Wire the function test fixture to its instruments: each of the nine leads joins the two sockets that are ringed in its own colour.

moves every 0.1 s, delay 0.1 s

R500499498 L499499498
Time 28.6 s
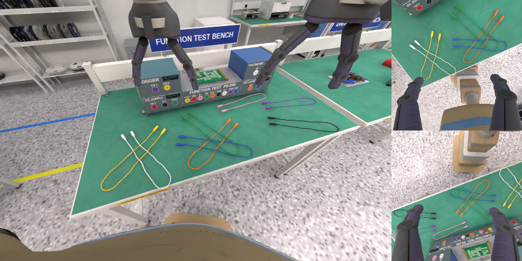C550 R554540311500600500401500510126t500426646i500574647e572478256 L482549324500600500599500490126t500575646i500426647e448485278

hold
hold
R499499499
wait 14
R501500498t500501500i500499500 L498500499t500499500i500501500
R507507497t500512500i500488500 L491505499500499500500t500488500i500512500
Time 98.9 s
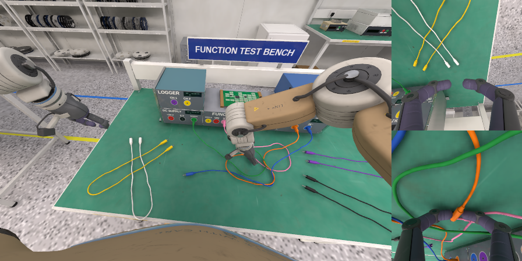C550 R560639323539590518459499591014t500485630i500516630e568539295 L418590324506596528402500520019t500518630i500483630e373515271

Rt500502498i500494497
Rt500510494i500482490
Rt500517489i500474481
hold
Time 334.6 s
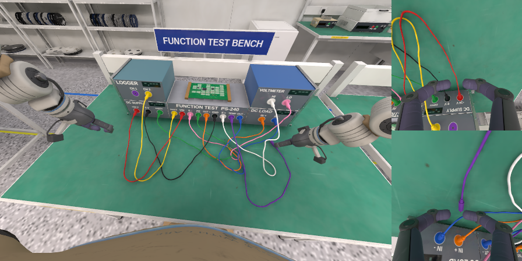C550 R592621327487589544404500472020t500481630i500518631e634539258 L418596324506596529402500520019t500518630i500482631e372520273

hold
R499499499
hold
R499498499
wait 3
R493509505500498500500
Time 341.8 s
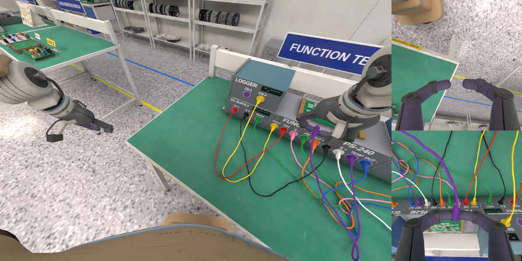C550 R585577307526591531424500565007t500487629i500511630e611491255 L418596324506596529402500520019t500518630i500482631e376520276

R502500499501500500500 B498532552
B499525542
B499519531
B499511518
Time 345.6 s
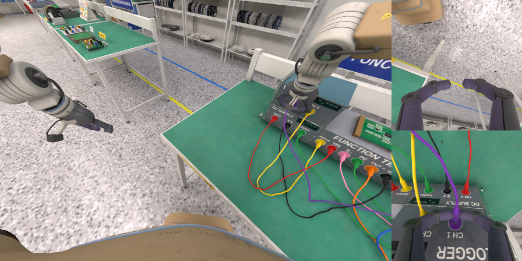C550 R596592350531590531430500571007t500487630i500511630e595510282 L418596324506596529402500520019t500518630i500482631e372520273

R505499503
R505499502t500509495i500486491e501507503
R505499503t500511493i500483488e502508503
R506499503t500513492i500480486e501507503
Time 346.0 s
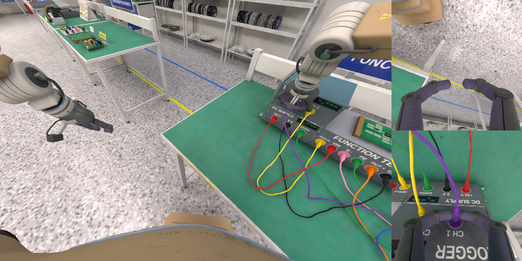C550 R597592351531590531430500571007t500487629i500511630e596511283 L418596324506596529402500520019t500518630i500482631e373520273

R507498504t500515490i500477483
R506498503t500516489i500475481
R506498503t500518487i500473478
R507499504
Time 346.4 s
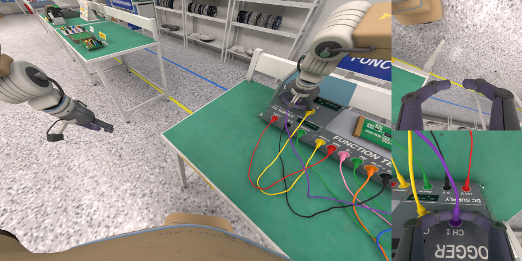C550 R598592352531590531430500571007t500487629i500511630e597512284 L419596325506596529402500520019t500518630i500482631e373520274

R508499505
R508499505
R507499504
R505499503
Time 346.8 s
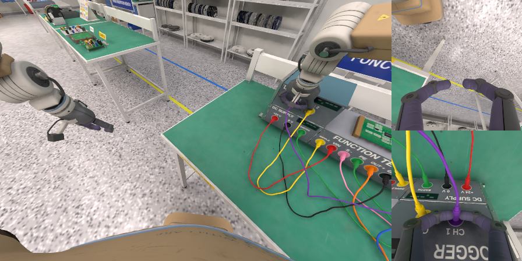C550 R599592353531590531430500571007t500487629i500511630e596513284 L419596325506596529402500520019t500518630i500482631e373520274

hold
R504499501
R502499499
R501499499
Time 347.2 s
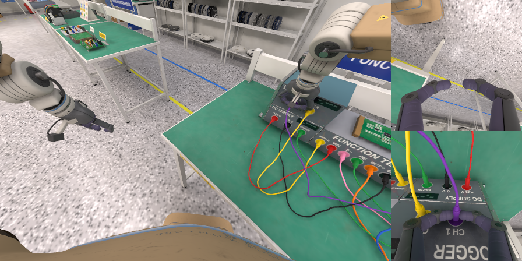C550 R599592353532590531430500571007t500487629i500511630e597513284 L419596325506596529402500520019t500518630i500482631e373520274

hold
hold
Rt500511493i500482489
Rt500502499i500496499
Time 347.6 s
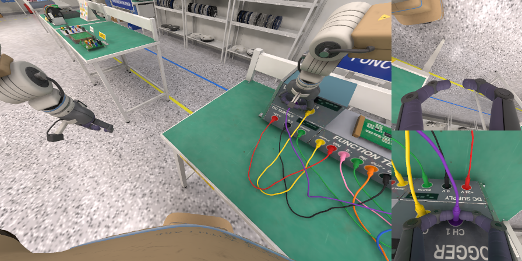C550 R599592353532590531430500571007t500487630i500511630e596513284 L418596325506596529402500520019t500518630i500482631e373520274

Rt500498500i500501500
R501498498t500496500i500504500
R501495498t500495500i500505500
R500493497
R496489494t500499500i500503500
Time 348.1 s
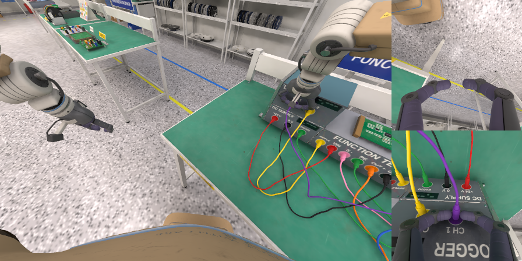C550 R599591353532590531430500571015t500482630i500514630e596512283 L418596324506596529402500520019t500518630i500482631e372520273

R492485489500499500500i500502500
R484476481499497501500
R478470472498494501500
R471470462498492501500e501470479
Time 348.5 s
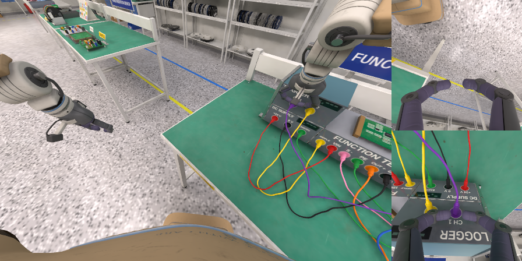C550 R594584347530590532428500569018t500482630i500517630e597508280 L418596324506596529402500520019t500518630i500482631e372520273

R466474455498492502500e499468476
R464478451498492502500e495468475
R465481452497492502500e494473477
R468484456497493501500i500501500e494480481
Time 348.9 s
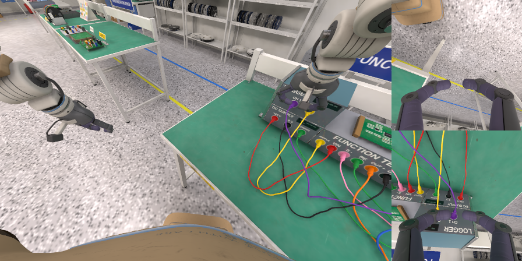C550 R579574330525591534420500560018t500482630i500517630e598495270 L418596324506596529402500520019t500518630i500482631e372521273

R472487461498494501500e495486485
R479490470498496501500e495489489
R485492478498497501500e494490490
R491496487e495493494
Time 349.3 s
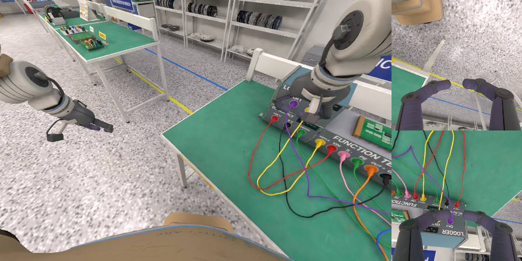C550 R568569316521592534415500553019t500482630i500518630e596488263 L418596325506596529402500520019t500518630i500482631e373520273

hold
R501499498
hold
hold
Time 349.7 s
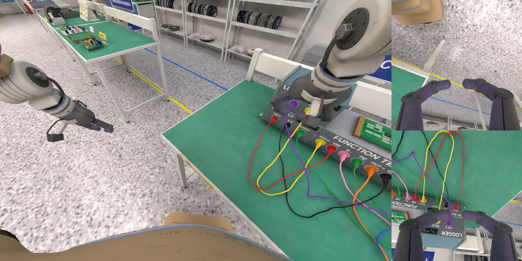C550 R567568314521592533415500552019t500482630i500518630e594486261 L418596325506596529402500520019t500518630i500482631e373520273

hold
hold
hold
hold
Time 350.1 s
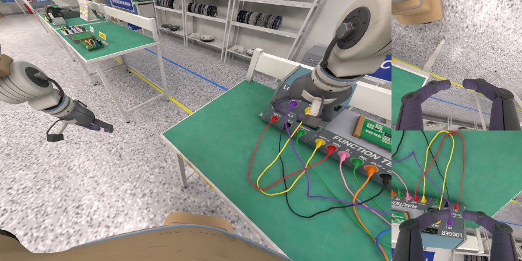C550 R567568314521592533415500553019t500482630i500518630e594486261 L418596324506596529402500520019t500518630i500482631e373520273

hold
hold
hold
hold
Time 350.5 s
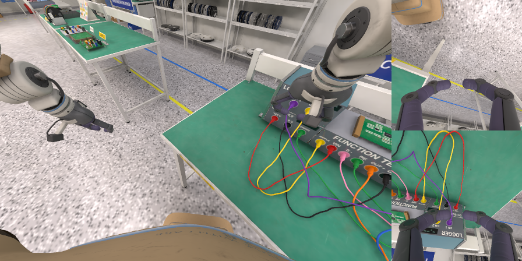C550 R567568314521592533415500553019t500482630i500518630e594486261 L418596325506596529402500520019t500518630i500482631e372520273

done
